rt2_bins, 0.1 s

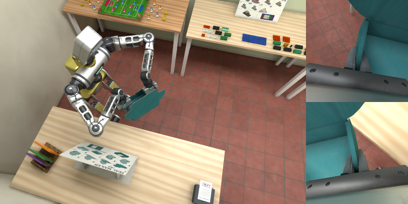R 382 -115 861, 44 -23 -87, -46 -89 0, 9. L 489 88 861, 44 -22 -87, -45 -89 0, 9. Base. Camera 816 -502 2188, -22 37 -90, 89 45 -2

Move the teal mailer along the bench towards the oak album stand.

0 128 128 128 128 128 128 255 128 128 128 128 128 128 255 128 128 116
